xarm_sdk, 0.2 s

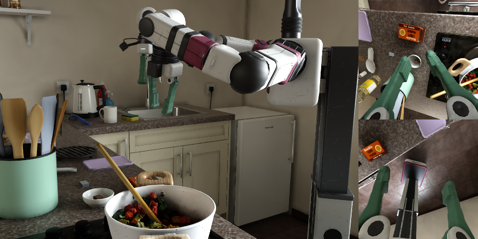R 526 55 315, 0 0 -100, 0 -100 0, 100. L 388 362 270, 15 -21 -96, -87 43 -23, 30. Camera 121 1263 396, 23 -96 -17, -97 -23 1
right.set_servo_cartesian([526.5, 55.2, 314.8, 179.9, 0.1, 0.0])
right.set_gripper_position(850)
left.set_servo_cartesian([388.1, 361.9, 269.8, -166.4, -7.0, -117.6])
left.set_gripper_position(255)

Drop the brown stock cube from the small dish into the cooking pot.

right.set_servo_cartesian([525.6, 54.3, 315.2, 180.0, 0.1, 0.0])
left.set_servo_cartesian([430.0, 379.4, 232.5, -167.4, -10.0, -99.0])
